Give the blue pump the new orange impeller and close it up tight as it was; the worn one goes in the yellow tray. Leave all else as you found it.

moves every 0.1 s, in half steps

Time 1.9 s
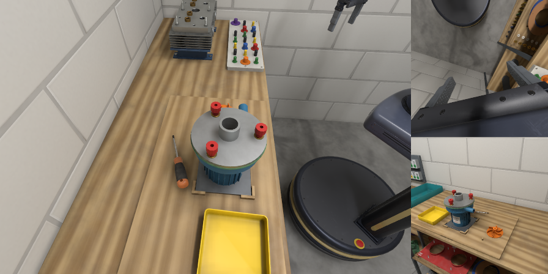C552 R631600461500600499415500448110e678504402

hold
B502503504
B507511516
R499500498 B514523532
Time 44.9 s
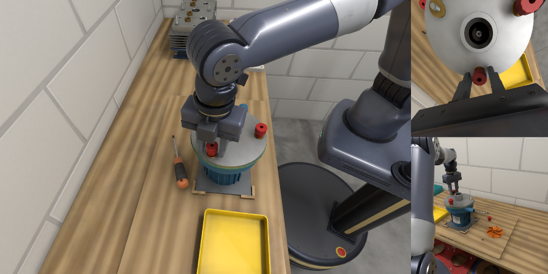C552 R503601313500600500590500457035e580522344

R501498502500620500500
R501498502498620501500
R501500502498620501500
R503498500497622500500
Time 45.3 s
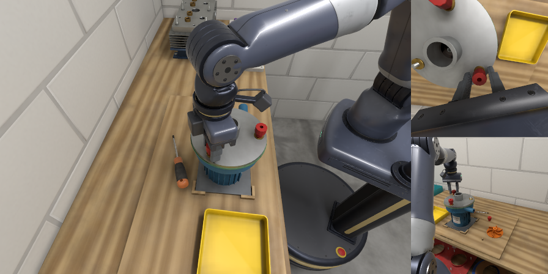C552 R503601313500600500522500402035e580522344

R501498502497620500500
R501498502500620500500
R503498503500620500500
R503498500500622500500
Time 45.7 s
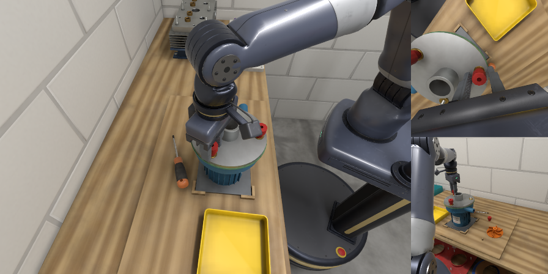C552 R503601313500600500448500415035e580522344

R503498500498622501500
R503500500498618501500
R503498503498618501500
R501498502500620500500
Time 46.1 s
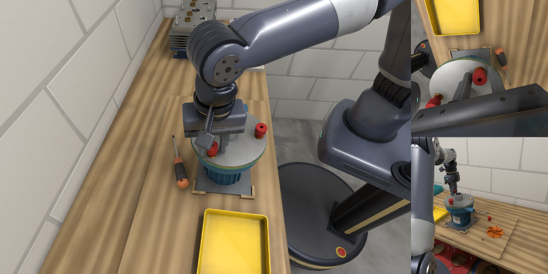C552 R503601313500600500401500488035e580521344

R501498502500606500465
R503500500500522500500
R503498500500432500500
R501498502500388500500
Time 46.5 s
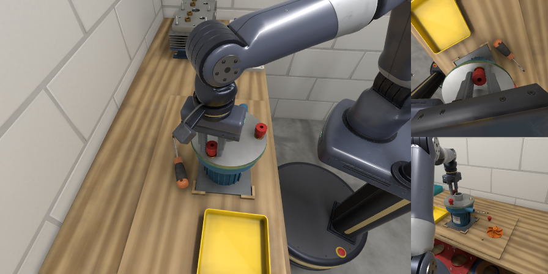C552 R503601313500600500402500519025e580522344

R501498502500378500500
R501498502500382500500
R501498502500380500500
R501498502500378500500
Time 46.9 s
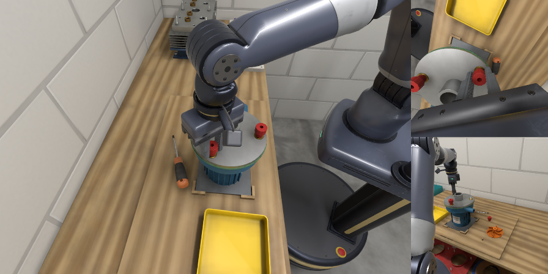C552 R503601313500600500425500434025e580522344

R501498502500380500500
R501498502501380502500
R501498502501380502500
R501498502501380502500
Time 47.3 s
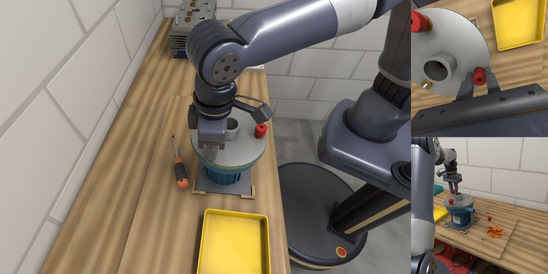C552 R503601313500600499504499400025e580522344

R501498502501380502500
R501498502501378502500
R501498502501378502500
R501498502501380502500
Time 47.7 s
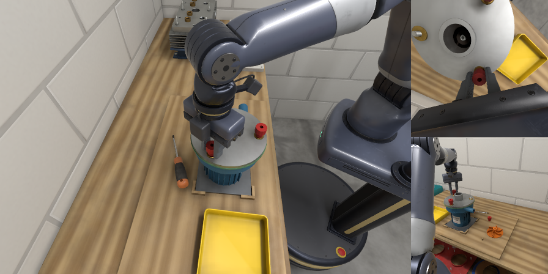C552 R503601313501600499580499440025e580522344

R501498502501378502500
R501498502501380502500
R501498502501380502500
R501498502500380503500
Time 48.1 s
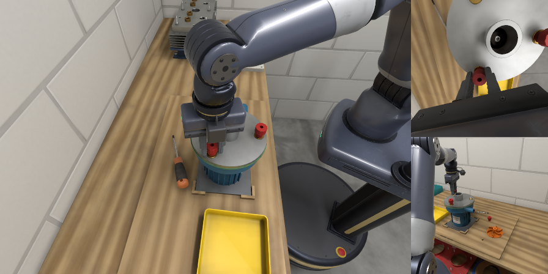C552 R503600313501600500596499527025e579522344

R501498502500380503500
R501498502500380503500
R501498502500382503500
R501498502500380503500
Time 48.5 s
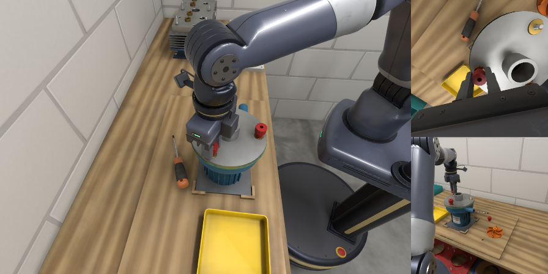C552 R503600314501600501540499592025e580522344

R501498502498388501500
R501498502498428501500
R501498502498474501500
hold
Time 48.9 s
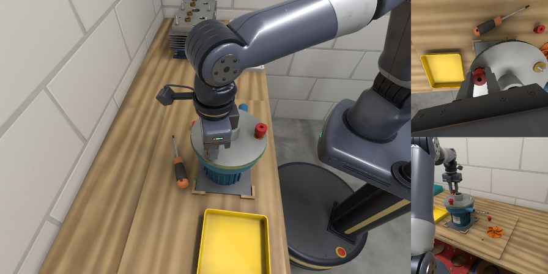C552 R503600314501600501487499599025e580522344

hold
R501498502498550501510
R501498502498600501500
R501498502498618501500
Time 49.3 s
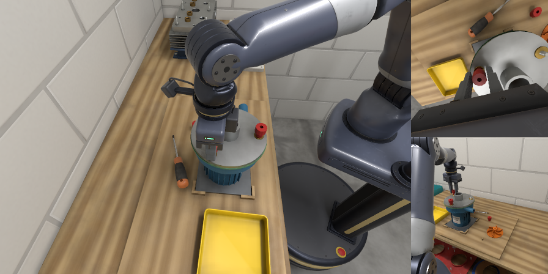C552 R503600314500600501523499597035e580522344

R503498500498618501500
R503498500498620501500
R503498500498620501500
R501498502498618501500
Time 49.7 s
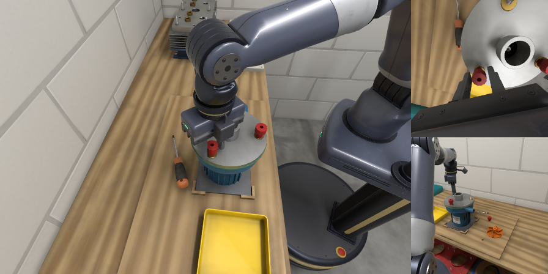C552 R503600314500600500590500544035e580521344

R501498502500622500500
R503498500499620498500
R503500500497620500500
R501498502500620500500
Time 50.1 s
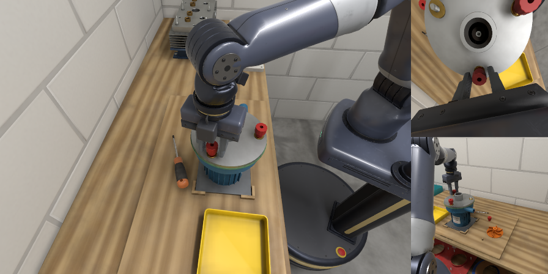C552 R503600313500600500590500456035e580521344

R501498502500620500500
R503500500500620500500
R503498500498618501500
R501498502498618501500
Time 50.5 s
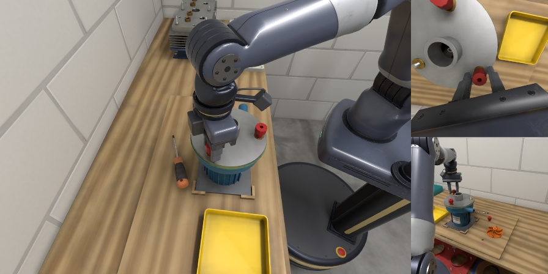C552 R503600313500600500523500403035e580522344

R501498502498622501500
R501498502499620498500
R503498500499622498500
R501500502500622500500
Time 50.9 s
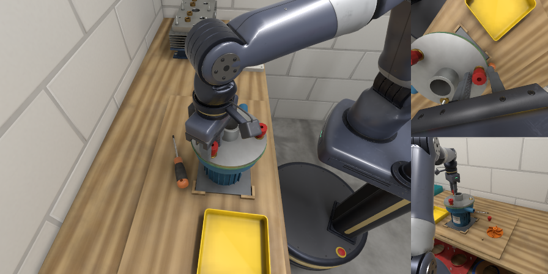C552 R503600313501600500438500422035e580522344

R503498500500620500500
R503498500498622501500
R504498502498620501500
R503498503500620500500
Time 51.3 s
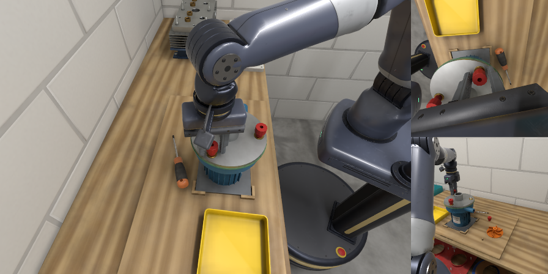C552 R503600313500600500400500500035e580521344

R501498502500604500465
R501500502500520500500
R503498500500432500500
R501498502500388500500
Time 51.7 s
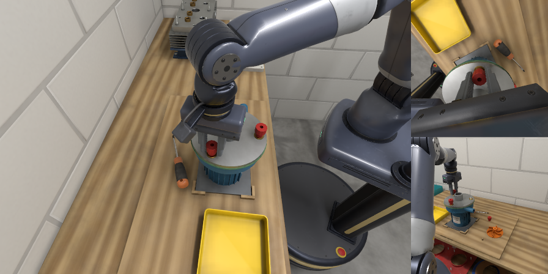C552 R503600314500600500402500519026e580522344

R501498502500378500500
R501498502500378500500
R501498502500378500500
R503498500501380502500
